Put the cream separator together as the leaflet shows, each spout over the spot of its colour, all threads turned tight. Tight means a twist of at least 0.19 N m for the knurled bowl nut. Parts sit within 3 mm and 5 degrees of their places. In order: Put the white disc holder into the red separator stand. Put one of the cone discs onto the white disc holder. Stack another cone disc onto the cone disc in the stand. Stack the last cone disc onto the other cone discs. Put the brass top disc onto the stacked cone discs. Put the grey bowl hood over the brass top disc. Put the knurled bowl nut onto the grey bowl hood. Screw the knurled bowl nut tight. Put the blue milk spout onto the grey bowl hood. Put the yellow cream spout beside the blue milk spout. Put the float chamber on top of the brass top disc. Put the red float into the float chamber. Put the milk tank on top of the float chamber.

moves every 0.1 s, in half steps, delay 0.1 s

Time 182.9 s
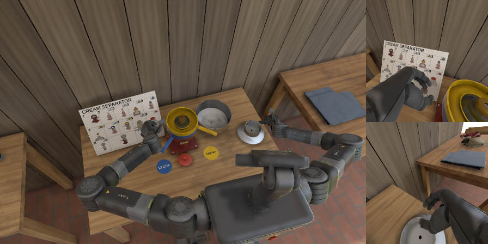C557 R621794445456577546581512557029t515525624i524568625m506569625r490541566l479539560e670716362 L467761412538577551580500440020t515471624i524436625m506436625r490459566l479461559e421709312

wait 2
R496516502t500505500i500496500m500495500
R494532504500500502500
R492548506t500505500i500495500m500495500
R496552506t500504500i500495500m500495500
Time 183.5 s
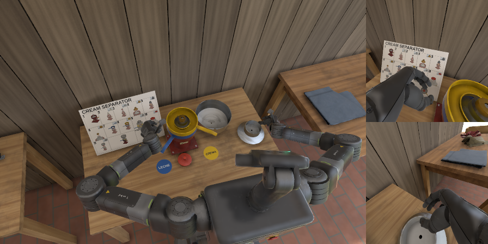C557 R620797446456577546581512557023t515528624i524566625m506565625r490541566l479539560e669718362 L467761412538577551580500440020t515471624i524436625m506436625r490459566l479461559e421709312

R496548504t500504500i500495500m500495500e482536501
R498538500t500504500i500495500m500495500e488534493
R500522498t500504500i500495500m500495500e494524492
Rt500504500i500495500m500495500e498514494
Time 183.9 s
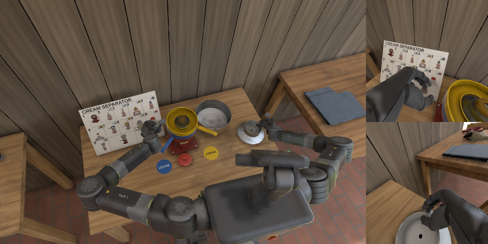C557 R619807447455577546581513557011t515534624i524559625m506559625r490541566l479539560e665726362 L467761412538577551580500440020t515471624i524436625m506436625r490459566l479461559e421709312

Rt500504500i500495500m500495500
Rt500504500i500495500m500495500
Rt500505500i500495500m500495500
Rt500506498i499497499m500497498
